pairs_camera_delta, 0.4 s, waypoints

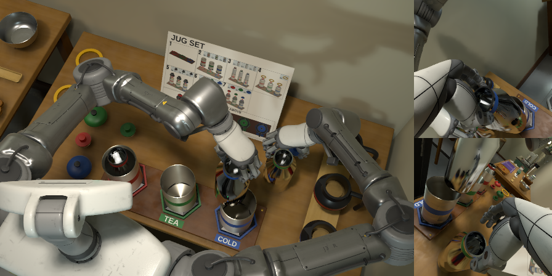R 227 48 1397, 0 42 91, -99 -16 7, 75, tips 11 5 134, 25 97 136, 7 97 136, -11 97 132. L 67 73 1204, 0 41 91, -77 -59 26, 49, tips 13 -19 134, 25 -83 135, 6 -85 136, -11 -77 131. Base. Camera 1528, 0 -42 -91

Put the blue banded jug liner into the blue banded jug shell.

R: position x=+0 y=+0 z=+0 thumb thumb_x=+0 thumb_y=+0 thumb_z=+0 index index_x=+0 index_y=+1 index_z=+0 middle middle_x=+0 middle_y=+0 middle_z=+0 ring ring_x=+0 ring_y=+0 ring_z=+0 | L: position x=+22 y=+27 z=-6 rotation rx=-0.1 ry=+0.5 rz=-0.3 grip=-15 thumb thumb_x=+3 thumb_y=-34 thumb_z=-10 index index_x=-2 index_y=+22 index_z=-5 middle middle_x=+0 middle_y=+14 middle_z=-3 ring ring_x=+0 ring_y=+1 ring_z=+0 | base forward=+0 left=+0 turn_left=+0.0
